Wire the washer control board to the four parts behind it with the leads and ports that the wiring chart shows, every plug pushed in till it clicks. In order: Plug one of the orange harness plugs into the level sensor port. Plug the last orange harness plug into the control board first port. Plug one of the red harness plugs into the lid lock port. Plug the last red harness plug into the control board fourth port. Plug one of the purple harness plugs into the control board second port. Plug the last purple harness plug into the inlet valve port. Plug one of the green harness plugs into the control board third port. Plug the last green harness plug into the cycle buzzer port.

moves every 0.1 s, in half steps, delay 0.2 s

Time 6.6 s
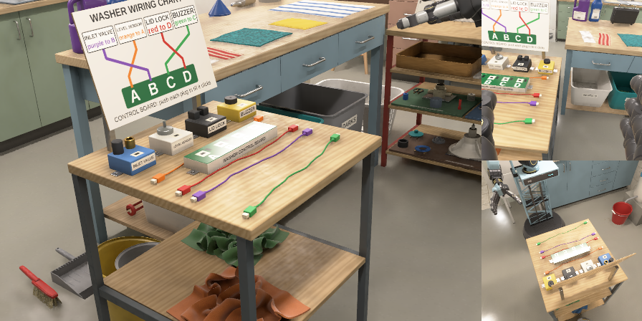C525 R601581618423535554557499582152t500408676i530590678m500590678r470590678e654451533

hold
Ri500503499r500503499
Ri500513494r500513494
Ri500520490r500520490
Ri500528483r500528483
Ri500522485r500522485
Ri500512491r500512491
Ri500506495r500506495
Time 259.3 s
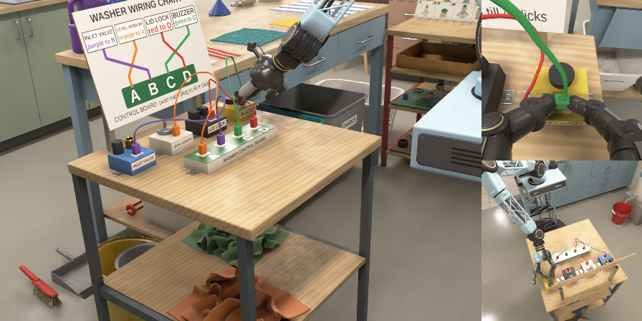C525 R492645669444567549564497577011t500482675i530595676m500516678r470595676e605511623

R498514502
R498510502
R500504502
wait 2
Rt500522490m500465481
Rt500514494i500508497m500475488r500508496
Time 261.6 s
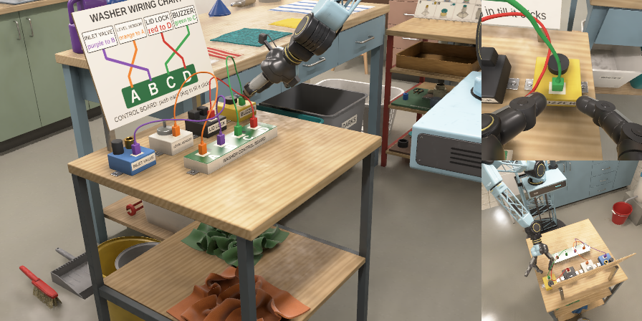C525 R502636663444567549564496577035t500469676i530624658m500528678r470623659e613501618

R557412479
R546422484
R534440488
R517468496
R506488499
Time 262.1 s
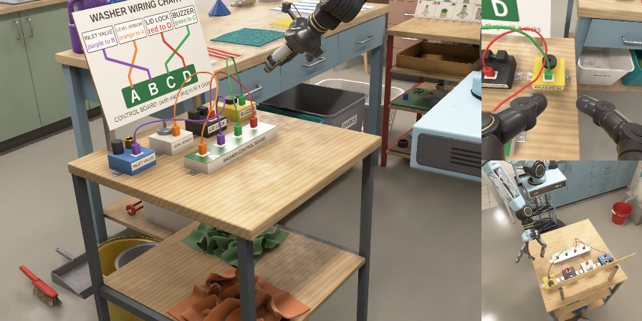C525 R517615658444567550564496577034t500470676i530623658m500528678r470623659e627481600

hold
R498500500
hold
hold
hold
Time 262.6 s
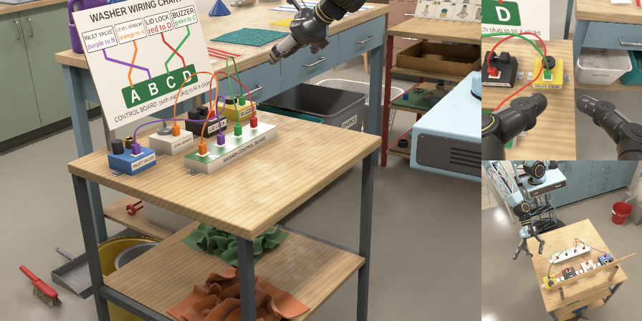C525 R519611657444567549564497577034t500470676i530623658m500528678r470623659e629477596

hold
hold
hold
hold
hold
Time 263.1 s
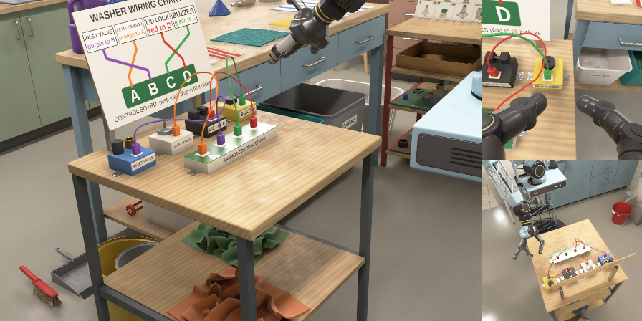C525 R519611657444567549564497577034t500470676i530623658m500528678r470623659e629477596

hold
hold
hold
hold
hold
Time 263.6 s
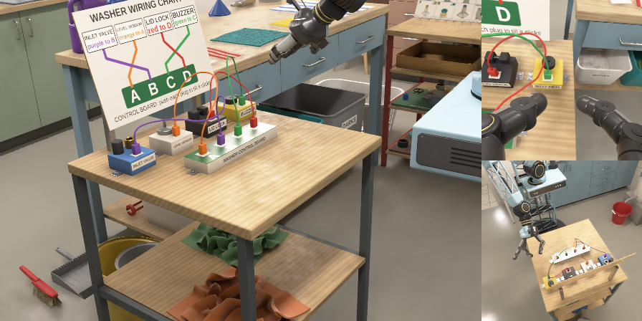C525 R519611657444567549564497577034t500470676i530623658m500528678r470623659e629477596

done
